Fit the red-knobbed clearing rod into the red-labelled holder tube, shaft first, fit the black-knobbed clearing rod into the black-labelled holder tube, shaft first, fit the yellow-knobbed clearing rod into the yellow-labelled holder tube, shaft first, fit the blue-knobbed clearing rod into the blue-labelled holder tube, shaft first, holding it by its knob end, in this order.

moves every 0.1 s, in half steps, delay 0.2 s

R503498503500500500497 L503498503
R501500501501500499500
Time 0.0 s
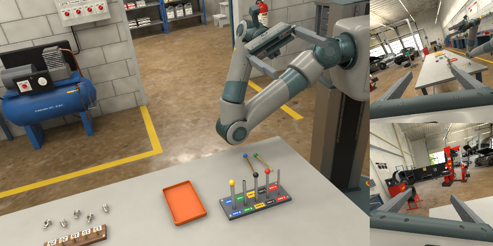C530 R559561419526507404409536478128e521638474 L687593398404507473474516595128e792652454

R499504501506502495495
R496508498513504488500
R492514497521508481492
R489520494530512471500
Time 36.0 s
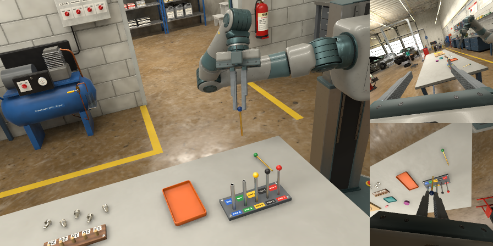C530 R522604439488588454595497470015e506605523 L687593398404507473474515595128e792652454

R462496384500536503500e496452408
R463498386500536503500e500448412
R463500389498536504500
R464504393498532504500
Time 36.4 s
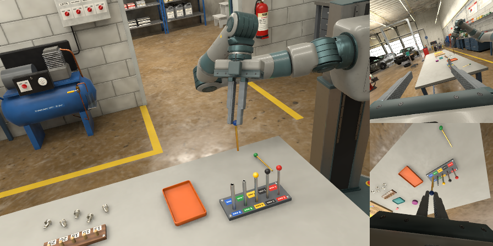C530 R516604419478589459587498451015e504597507 L687593398404507473474515595128e792652454

R469514410497522503500
R476522431497512503500
R483526459
R491522481
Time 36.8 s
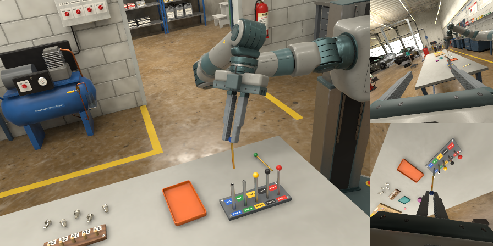C530 R510606402471588463579499438015e505590496 L687593398404507473474515595128e792652454

R498514494
R501506501
hold
hold
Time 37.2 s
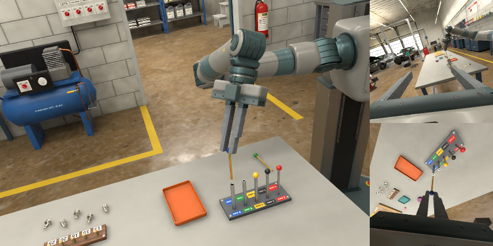C530 R509609399471588462578499438015e505590496 L687593398404507473474516595128e792652454

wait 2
R501502501
R501506501
R501508501
R503508503
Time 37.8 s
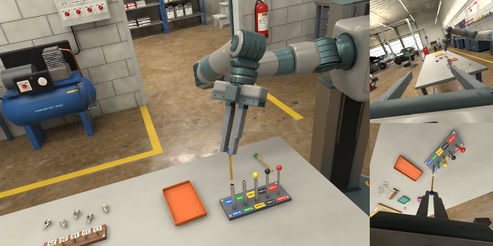C530 R509610399471588462578499438015e505591496 L687593398404507473474515595128e792652454

R503508503
R503510503
R500510503
R500508503
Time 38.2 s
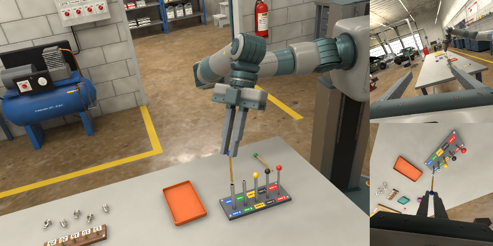C530 R509612399471588462578499438015e505591497 L687593398404507473474515595128e792652454

R501506501
R503506503
R503508503
R503508503
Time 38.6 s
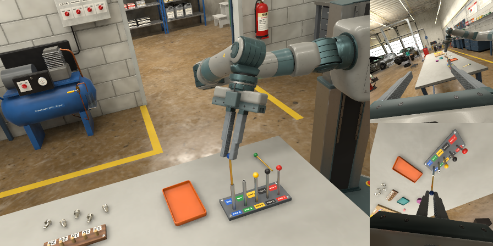C530 R509614399471588462578499438015e505592497 L687593398404507473474515595128e792652454

R501506501
hold
hold
hold
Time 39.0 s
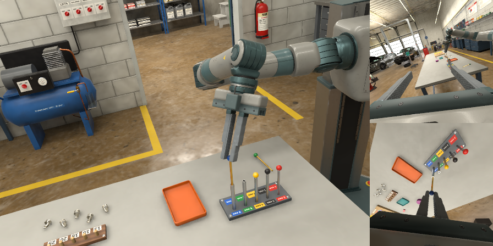C530 R509615399471588462578499438015e505592498 L687593398404507473474515595128e792652454

R503508503
R501520504
R500542503
R501558501
R501570501e499528514 Le500500500
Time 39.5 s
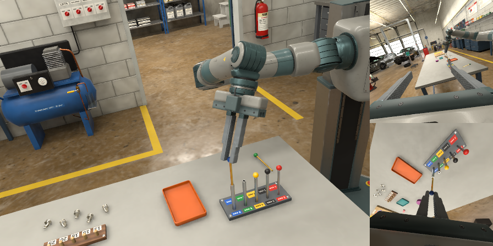C530 R509618399471588462578499438015e505594499 L687593398404507473474515595128e792652454

R501574501e501532513
R503566503
R503554503
R503536503
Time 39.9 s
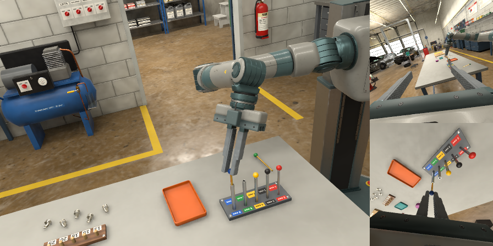C530 R508630399471588462578499438015e505598502 L687593398404507473474515595128e792652454

R501520501
hold
hold
hold
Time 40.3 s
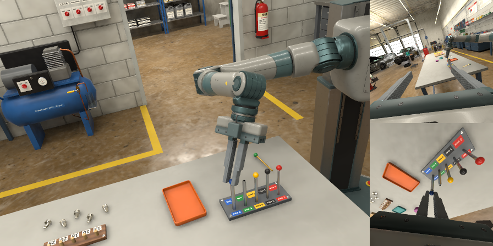C530 R509636399471588462578499438015e505600503 L687593398404507473474515595128e792652454

R503498503500500500510
hold
hold
hold
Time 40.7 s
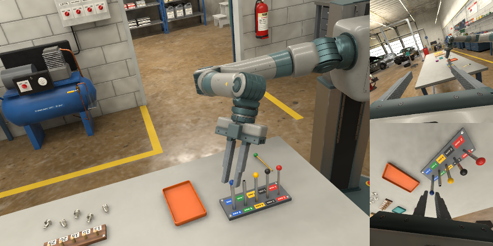C530 R509637399471588462578499438025e505600503 L687593398404507473474515595128e792652454

R501494501
R501486501
R501474501
R501452501
R503430503
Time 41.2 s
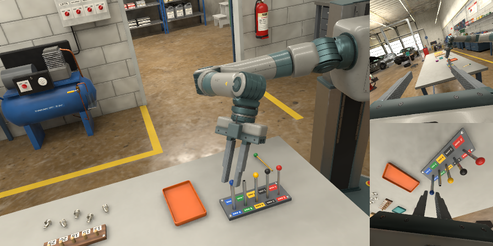C530 R509635399471588462578499438025e505600503 L687593398404507473474515595128e792652454

R509408510
R519396521
R528398531
R536410538
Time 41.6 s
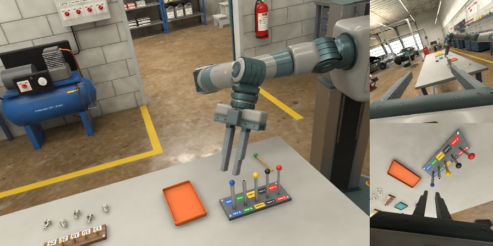C530 R510622400471588462578499438025e505597500 L687593398404507473474515595128e792652454

R533432537
R526452530
R517472519
hold
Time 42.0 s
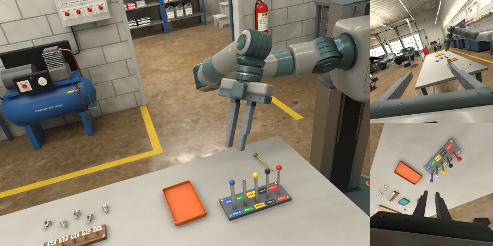C530 R515609406471588462578499438025e505594498 L687593398404507473474515595128e792652454

hold
hold
hold
hold
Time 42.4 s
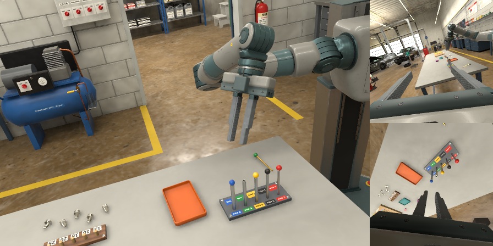C530 R516608407471588462578499438025e505593498 L687593398404507473474515595128e792652454

hold
hold
hold
hold
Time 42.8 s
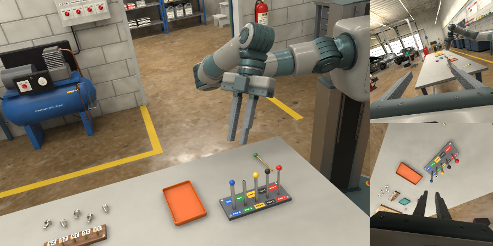C530 R516608407471588462578499438025e505593498 L687593398404507473474515595128e792652454

hold
hold
hold
hold
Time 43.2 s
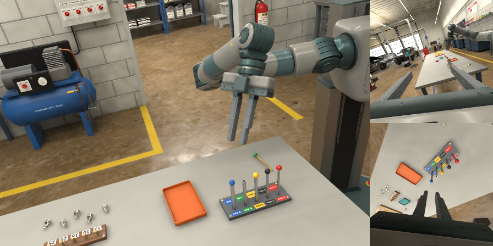C530 R516608407471588462578499438025e505593498 L687593398404507473474515595128e792652454

done
